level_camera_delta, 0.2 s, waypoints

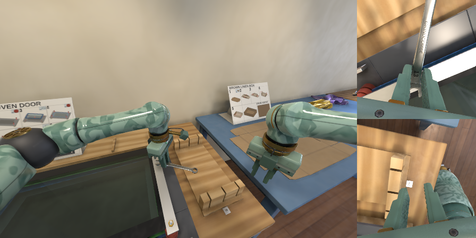R 263 349 241, 0 100 0, 69 0 -72, 24. L -53 382 323, 8 100 -2, -33 1 -94, 16. Base. Head 0 30. Camera 536, 0 50 87, 100 0 0

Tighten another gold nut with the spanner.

R500500500 L510500478500482499484 B500500500
